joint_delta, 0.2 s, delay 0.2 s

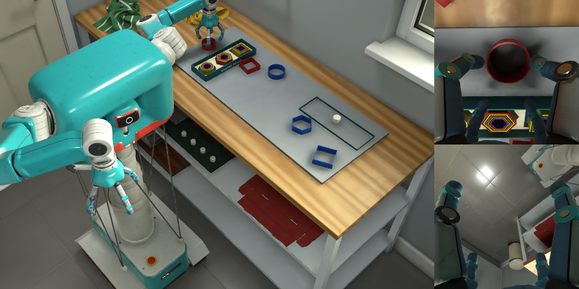R joints 108 66 -70 96 -64 105 148, 430 -241 388, 0 0 -100, 0 100 0, 126, tips 0 -73 123, 72 0 123, 0 72 123, -72 0 123. L joints -60 23 80 92 -115 102 54, -222 667 72, 0 0 -100, -66 75 0, 76, tips 0 45 123, 45 0 123, 0 -45 123, -45 0 123. Torso joints 416. Base. Camera 1206 -560 1459, -50 44 -75, 67 74 -2

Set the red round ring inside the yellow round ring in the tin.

Rt500500500 L498501496468496482469501t500500500m500500500
